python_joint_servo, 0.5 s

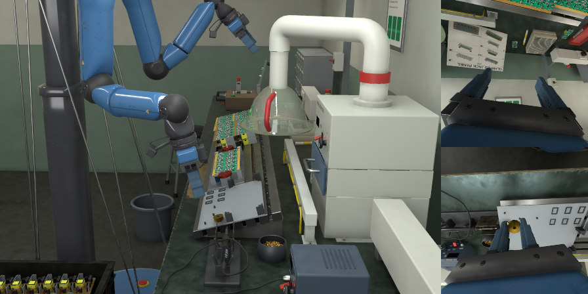R joints 40 -13 106 9 -82 -48, 350 -394 122, 26 -1 -97, -13 99 -4, 26. L joints 14 6 139 0 -103 -14, 502 323 428, 64 16 -75, -6 98 16, 94. Torso joints 803. Base. Camera 452 -1659 608, -3 96 -28, 100 4 0
right.servo_j([0.697, -0.222, 1.854, 0.166, -1.427, -0.842])
right.gripper.move(0.026)
left.servo_j([0.250, 0.100, 2.421, 0.001, -1.799, -0.249])
left.gripper.move(0.094)
torso.move(0.803)
base.move(0.000, 0.000, 0.000)

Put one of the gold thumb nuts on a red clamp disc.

right.servo_j([0.156, -0.366, 1.982, 0.036, -1.353, -0.985])
right.gripper.move(0.000)
left.servo_j([0.248, 0.100, 2.420, 0.000, -1.799, -0.249])
